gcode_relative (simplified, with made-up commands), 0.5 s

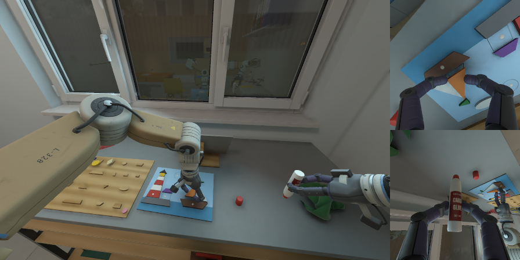R 443 -219 192, 51 48 -71, -68 73 0, 19, tips 0 -18 146, 0 18 146. L 423 116 24, 0 0 -100, 47 88 0, 28, tips 0 24 130, 0 -21 131. Base. Head 14 31. Camera 118 20 544, 82 21 -52, 25 -97 0

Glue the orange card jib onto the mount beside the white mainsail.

T1 G91 G1 X0.0 Y0.0 Z0.0 A0.0 B0.0 C0.0 S3.5
T2 G91 G1 X-2.6 Y1.6 Z-8.0 A0.1 B0.1 C-0.8 S13.2
